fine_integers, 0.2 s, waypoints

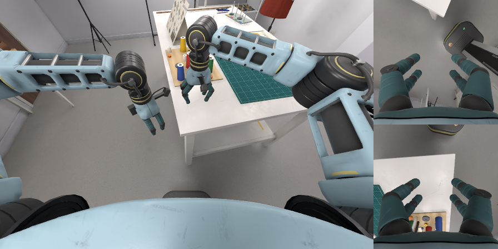R 494 -39 194, 0 0 -100, -17 99 0, 58, tips 19 -37 131, 19 37 131, -19 38 130, -19 -37 130. L 385 130 163, 0 0 -100, -81 -59 0, 58, tips 19 37 131, 19 -37 131, -19 -38 131, -19 38 131. Base. Head 0 57. Camera 123 0 562, 54 0 -84, 0 -100 0
49410,-3860,19385,-2616,31279,-6,5792,1856,-3706,13076,1857,3706,13079,-1857,3768,13037,-1857,-3684,13044,38536,13012,16311,28012,-14182,51,5804,1853,3709,13115,1857,-3715,13109,-1857,-3754,13073,-1857,3768,13109,0,0,0,14,10000

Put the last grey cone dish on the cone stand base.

49403,-3869,19393,-2614,31278,-19,5827,1856,-3711,13077,1857,3741,13081,-1857,3801,13038,-1857,-3717,13046,38529,13006,16321,28008,-14179,60,5831,1853,3732,13116,1857,-3724,13112,-1857,-3787,13074,-1857,3803,13110,1226,2782,-419,14,10000
